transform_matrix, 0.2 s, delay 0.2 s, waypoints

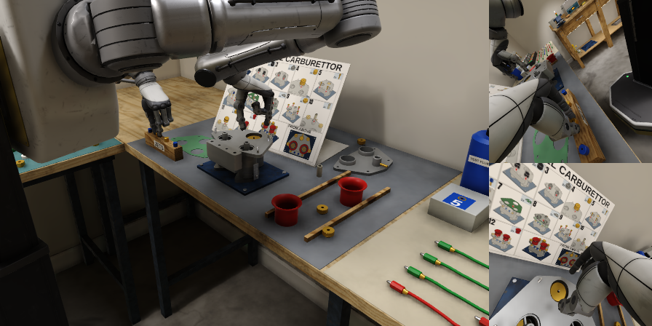R 538 -109 134, 0 1 -100, 89 -45 -1, 34, tips 13 15 134, 16 86 136, 7 46 76, -11 44 67. L 453 207 58, -1 -5 -100, 19 98 -5, 2, tips 16 -37 135, 17 -62 136, 7 -47 79, -11 -44 71. Base. Camera -285 -764 537, 68 58 -45, 64 -77 -2
right matrix: 0.448 0.894 -0.003 0.538 0.894 -0.448 0.007 -0.109 0.005 -0.006 -1.000 0.134; gripper: 0.034; thumb: 0.013 0.015 0.134; index: 0.016 0.086 0.136; middle: 0.007 0.046 0.076; ring: -0.011 0.044 0.067
left matrix: -0.982 0.187 -0.012 0.453 0.187 0.981 -0.054 0.207 0.001 -0.055 -0.998 0.058; gripper: 0.002; thumb: 0.016 -0.037 0.135; index: 0.017 -0.062 0.136; middle: 0.007 -0.047 0.079; ring: -0.011 -0.044 0.071
base: 0.000 0.000 0.000

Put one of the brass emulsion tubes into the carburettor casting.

right matrix: 0.664 0.747 -0.025 0.575 0.748 -0.663 0.036 -0.159 0.010 -0.043 -0.999 0.187; gripper: 0.036; thumb: 0.013 0.016 0.134; middle: 0.006 0.047 0.079; ring: -0.011 0.043 0.070
left matrix: -0.981 0.196 -0.013 0.452 0.197 0.979 -0.060 0.206 0.001 -0.061 -0.998 0.077; gripper: 0.000; thumb: 0.018 -0.054 0.129; index: 0.020 -0.045 0.130; middle: 0.007 -0.048 0.074; ring: -0.011 -0.044 0.066
